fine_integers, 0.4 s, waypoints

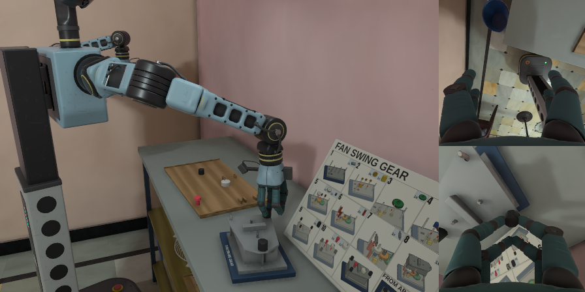R 359 -630 96, 4 -8 -100, 87 50 0, 16, tips 19 -16 130, 19 16 131, -19 6 127, -19 -4 127. L 342 334 298, 0 0 -100, 0 -100 0, 112, tips 19 66 131, 19 -66 131, -19 -66 131, -19 66 131. Base. Camera -240 -1246 555, 54 78 -31, 82 -57 -1
35913,-62981,9559,15355,26516,-696,1610,1873,-1627,13030,1857,1603,13083,-1857,628,12698,-1857,-391,12657,34193,33357,29757,31415,-3,-34,11170,1856,6608,13106,1857,-6603,13107,-1857,-6602,13107,-1857,6611,13103,0,0,0

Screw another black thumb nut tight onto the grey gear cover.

34052,-62923,9554,27004,15196,-1189,115,1876,546,11982,1857,-1866,11086,-1857,-1492,11342,-1857,1653,11240,34179,33344,29766,31406,-2,-36,11170,1856,6608,13106,1857,-6603,13107,-1857,-6602,13107,-1857,6611,13103,3,3,3
